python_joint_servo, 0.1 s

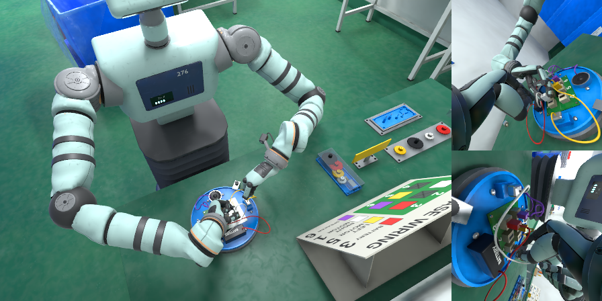R joints 80 35 -75 76 -70 89 -1, 450 28 60, -1 73 -69, -100 -2 -1, 4, tips 14 28 105, 13 52 106, 6 38 53. L joints 36 46 -25 122 -123 63 145, 447 71 105, 14 -38 -92, -31 86 -40, 0, tips 18 -37 67, 15 -38 104, 5 -37 63. Torso joints 190. Base. Camera 774 -98 771, -59 22 -78, 42 91 -6
right.servo_j([1.402, 0.615, -1.310, 1.335, -1.227, 1.554, -0.010])
right.gripper.move(0.004)
right.move_thumb(0.014, 0.028, 0.105)
right.move_index(0.013, 0.052, 0.106)
right.move_middle(0.006, 0.038, 0.053)
left.servo_j([0.620, 0.806, -0.441, 2.132, -2.143, 1.106, 2.528])
left.gripper.move(0.000)
left.move_thumb(0.018, -0.037, 0.067)
left.move_index(0.015, -0.038, 0.104)
left.move_middle(0.005, -0.037, 0.063)
torso.move(0.190)
base.move(0.000, 0.000, 0.000)

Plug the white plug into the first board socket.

right.servo_j([1.400, 0.610, -1.314, 1.325, -1.230, 1.555, -0.022])
right.gripper.move(0.000)
right.move_thumb(0.014, 0.036, 0.102)
right.move_index(0.014, 0.042, 0.103)
right.move_middle(0.006, 0.038, 0.054)
left.servo_j([0.632, 0.755, -0.493, 2.126, -2.222, 1.095, 2.569])
left.move_thumb(0.018, -0.037, 0.068)
left.move_index(0.015, -0.040, 0.104)
